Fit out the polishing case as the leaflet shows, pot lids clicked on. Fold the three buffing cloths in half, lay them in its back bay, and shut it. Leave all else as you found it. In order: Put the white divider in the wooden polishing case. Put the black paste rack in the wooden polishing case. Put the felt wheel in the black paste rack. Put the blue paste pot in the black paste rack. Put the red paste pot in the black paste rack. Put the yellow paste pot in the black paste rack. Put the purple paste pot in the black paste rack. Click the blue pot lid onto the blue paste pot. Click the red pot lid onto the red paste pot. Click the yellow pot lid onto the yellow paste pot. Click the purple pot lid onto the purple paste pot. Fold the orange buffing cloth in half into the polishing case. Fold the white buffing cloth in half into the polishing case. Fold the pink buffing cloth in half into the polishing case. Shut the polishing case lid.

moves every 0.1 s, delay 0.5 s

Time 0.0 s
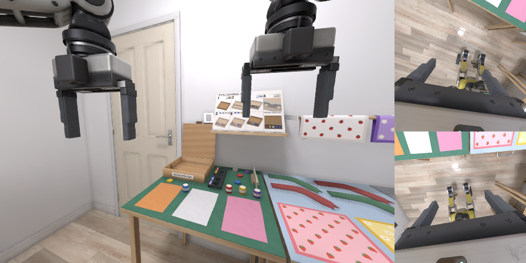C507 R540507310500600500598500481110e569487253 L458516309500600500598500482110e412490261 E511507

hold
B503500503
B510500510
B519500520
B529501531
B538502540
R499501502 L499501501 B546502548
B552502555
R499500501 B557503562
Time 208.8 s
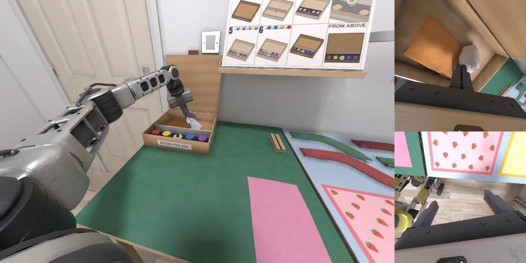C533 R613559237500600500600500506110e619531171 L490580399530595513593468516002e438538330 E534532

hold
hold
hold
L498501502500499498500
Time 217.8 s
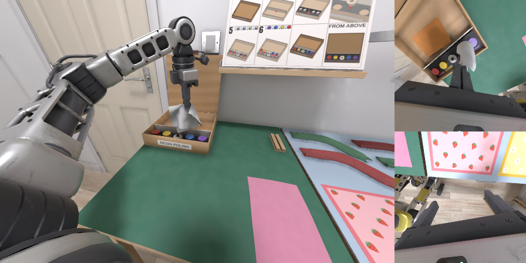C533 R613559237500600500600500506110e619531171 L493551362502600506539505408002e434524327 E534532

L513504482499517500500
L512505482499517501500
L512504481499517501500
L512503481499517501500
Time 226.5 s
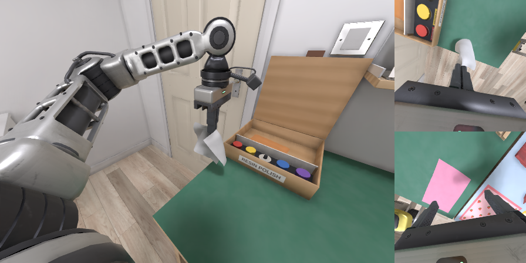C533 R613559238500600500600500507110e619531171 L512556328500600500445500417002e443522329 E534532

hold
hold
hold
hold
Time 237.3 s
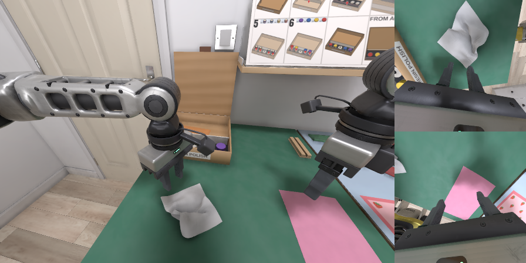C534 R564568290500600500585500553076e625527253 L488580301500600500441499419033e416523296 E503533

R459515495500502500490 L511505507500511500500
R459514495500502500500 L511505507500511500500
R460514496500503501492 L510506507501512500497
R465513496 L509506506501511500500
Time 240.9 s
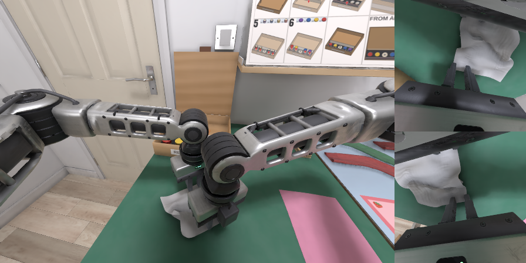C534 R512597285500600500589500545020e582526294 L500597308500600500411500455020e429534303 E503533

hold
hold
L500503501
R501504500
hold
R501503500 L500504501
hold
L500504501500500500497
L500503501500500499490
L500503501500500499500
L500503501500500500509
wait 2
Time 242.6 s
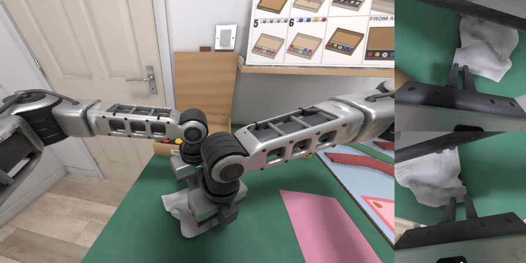C534 R512597285500600500589500545020e582526294 L500597308500600500411500455011e429534303 E503533

hold
R501503500
R501503500500500499495 L500504500500500500496
hold
L500503501
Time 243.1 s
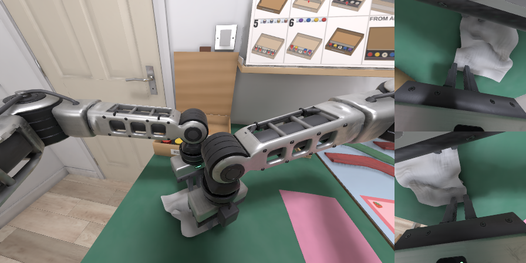C534 R512597285499600501589501545017e583526294 L500597308500600500411500455016e429534303 E503533

hold
R501503501499500499497 L501503501500500500497
R501503501499500499497 L501504501
R501504501500500500497 L500504501500500499497
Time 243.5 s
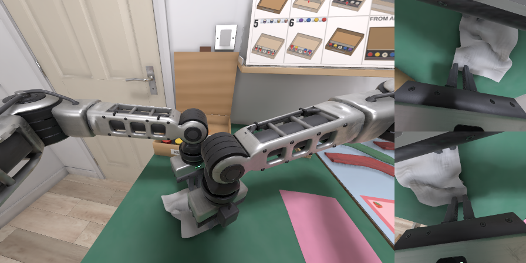C534 R512597285499600501589500545013e583526294 L500597308500600500411500455012e429534303 E503533

hold
R502503500 L500503500500500500505
hold
R501503500500501499495 L500504500500500500495
hold
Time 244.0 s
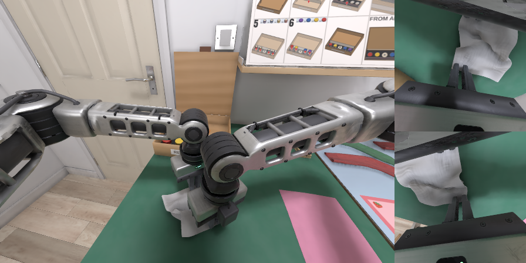C534 R512597285500600500589500545004e582526294 L500597308500600500411500455002e429534303 E503533

hold
hold
hold
hold
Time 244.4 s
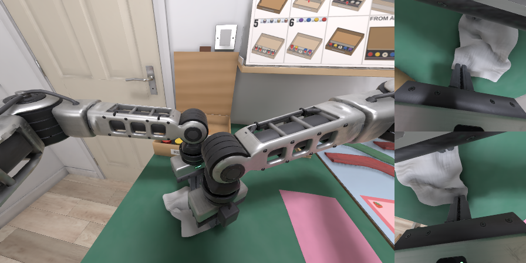C534 R512597285499600500589500545000e583526294 L500597308500600500411500455003e429535303 E503533

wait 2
R503503501 L502504502
R507503501 L505503504
R510503502 L507503506
R512502502 L509503507
R512502503 L509503507
R511502503 L509502507
R511502502 L509502507
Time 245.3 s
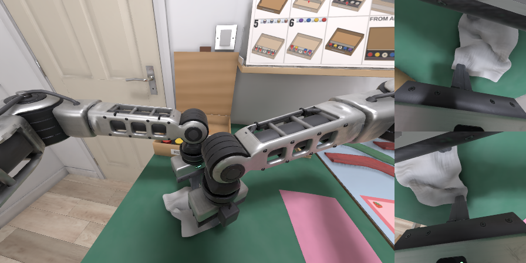C534 R513597285500600501590500544000e583526294 L501597309500600500411500455000e429535303 E503533

R511503502 L509502507
R511502502 L509502507
R512502502 L509502507
R511502502 L509502506
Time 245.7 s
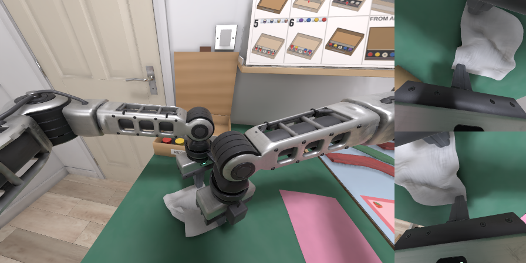C534 R517597286499600500590500544000e587526292 L504597311500600500411500455000e432535304 E503533

R511502502 L509502506
R509502502 L507502505
hold
hold
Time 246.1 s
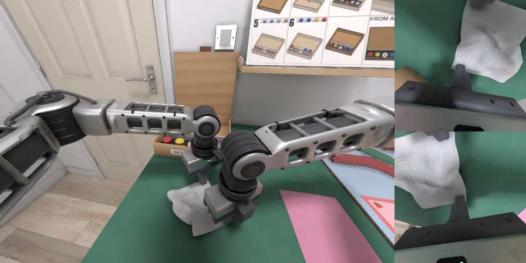C534 R521597286499600500590500544000e591527290 L507597313500600500411500455000e436535304 E503533

hold
hold
R501500500 L502500501501501500500
R501497500499501499512 L502497502501502500512
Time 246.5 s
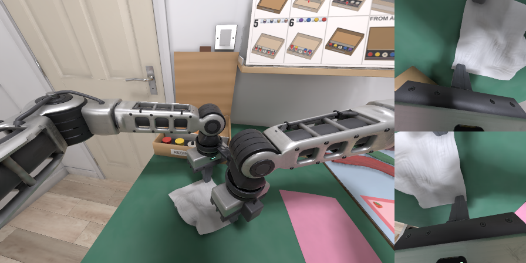C534 R524597287499600500590500544000e595527288 L510597315500600500411500455000e439536305 E503533

R499495500 L500495501
R496495499500501499529 L498494499500501499522
R495497498 L497496497
R495499499500500500519 L496499497500501500519
R495500499 L495500497
R494501499 L495501497
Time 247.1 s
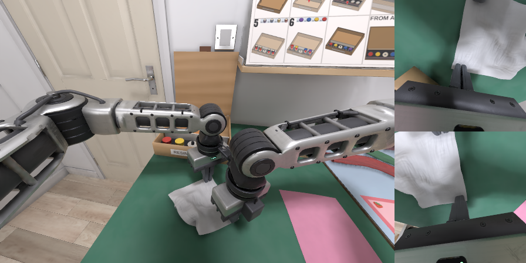C534 R524596287500600500590500544005e595527288 L510596316500600500410500457012e439535305 E503533

R496503499 L497503499
R499505500 L500506500
R501505500 L500505500
R500503500 L500503500
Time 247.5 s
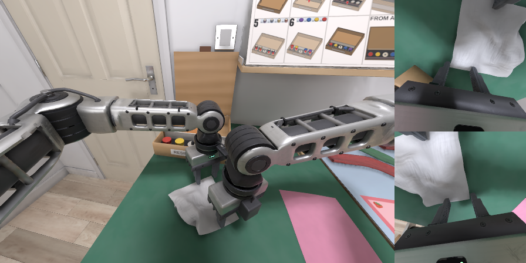C534 R523594286501600500590499543054e593526289 L509594315501600501409501458054e437535304 E503533

R500502500 L500502500
hold
hold
hold
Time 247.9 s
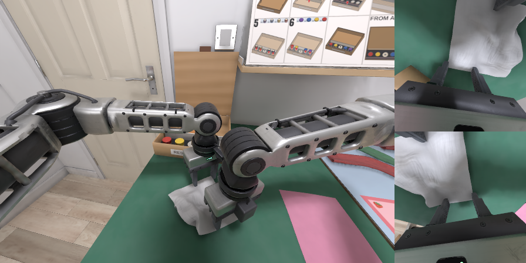C534 R521596286501600500590499543054e591526290 L508596314500600501409501458054e436535304 E503533

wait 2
L500501500
R500502500 L500502500
L500504500
hold
R500503500 L500505500
L500504500
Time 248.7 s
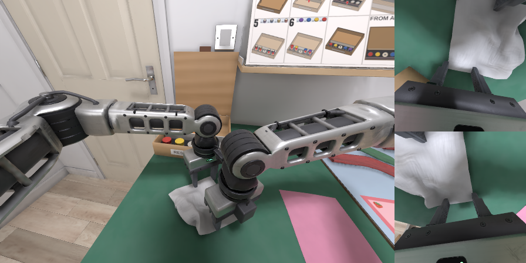C534 R521597286501600500590500543054e591527290 L508597314500600501409501458054e436536304 E503533

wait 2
R500502500500500500495 L500504500500499499495
hold
L501503500500500499500
hold
R501503500500500499494 L501503500500500499494
hold
R501502500 L501504501
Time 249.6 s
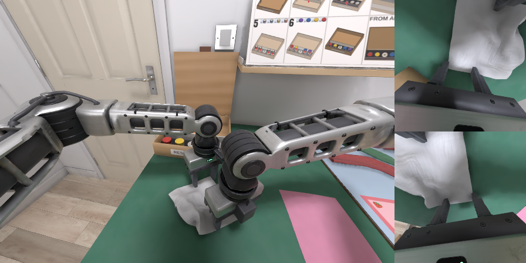C534 R521597286500600500590500543049e591527290 L508597314500600500409500458049e436536304 E503533

hold
R501503500500500500495 L501504500500500500494
hold
R501503500500500499497 L501503501
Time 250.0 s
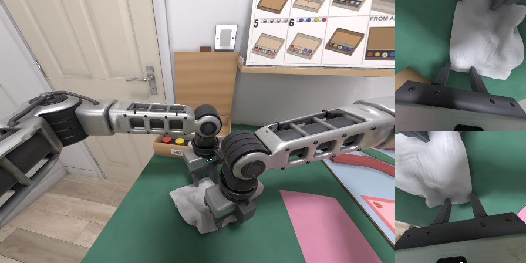C534 R521597286500600500590500543043e591527290 L508597314500600500409500458044e436536304 E503533

hold
R501503500499500499496 L501504500500500499494
hold
R501502501
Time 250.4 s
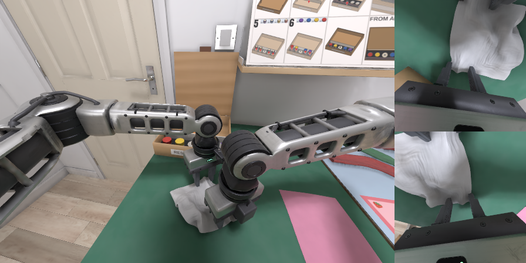C534 R521597286500600500590500543039e592527290 L508597314499600500409499458038e437536305 E503533

hold
R501503500500500500494 L501504500500500499494
hold
hold
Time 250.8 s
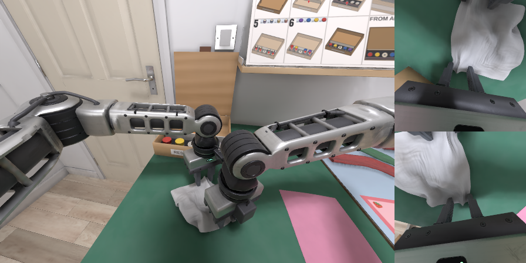C534 R521597286500600499590500543033e591527290 L508597314500600500409500458033e437536304 E503533

R501502500
R501502500500500499495 L501503501500500500494
R501503500
R501503500500500500497
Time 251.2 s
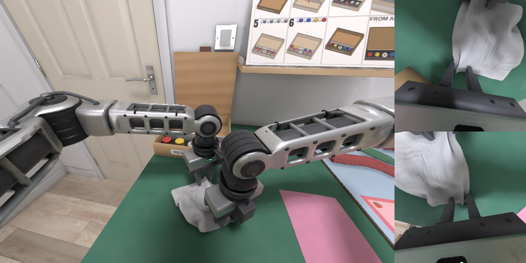C534 R521597286500600500590500543027e591527290 L508597314500600500409500458027e436536304 E503533

L501504500
R501502501500500499496 L501504500501500499495
hold
R501503500 L501503501500500500497
hold
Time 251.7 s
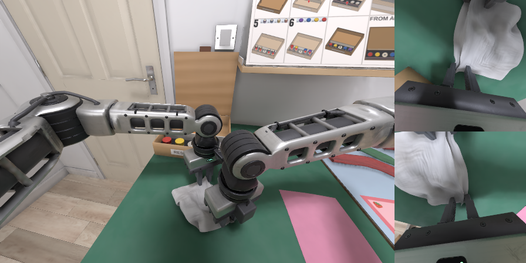C534 R521597286500600500590500543023e591527290 L508597314500600500409500458022e437536305 E503533

R501503501500500500494 L501504501500500499496
hold
hold
hold
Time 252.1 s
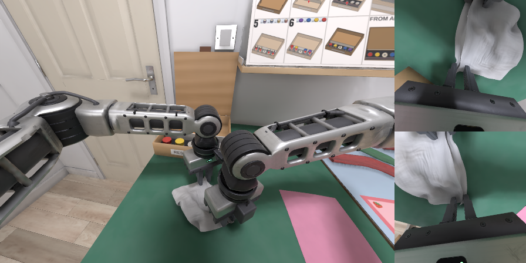C534 R521597286501600500590500543017e591527290 L508597314500600501409500458017e436536304 E503533

R501503501500500499497 L500503500500500500495
R501503501500500499497
R501503500500500500497
hold
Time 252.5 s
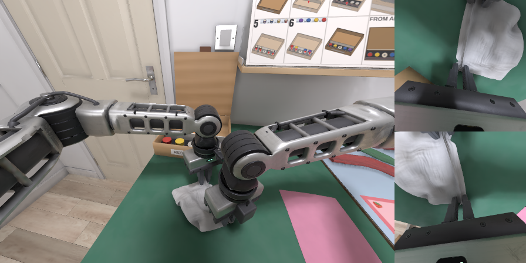C534 R521597286500600500590500543011e591527290 L508597314500600500409500458012e436536305 E503533

L500504501500500500495
L500504501500500500495
L501504500
hold
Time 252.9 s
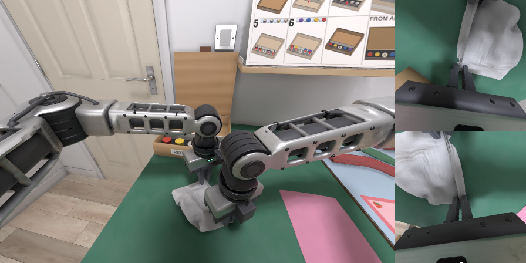C534 R521597286501600500590499543002e591527290 L508597314500600501409500458009e436536304 E503533

L500504500
L500503500
hold
hold
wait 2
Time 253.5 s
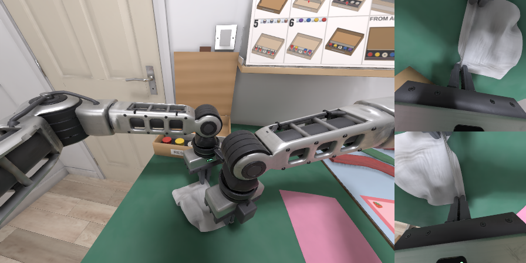C534 R521597286500600500590500543002e592527290 L508596314500600501409500458006e437536304 E503533

hold
L501503501
hold
L500504500
L500504500
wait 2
R500504500 L501503500
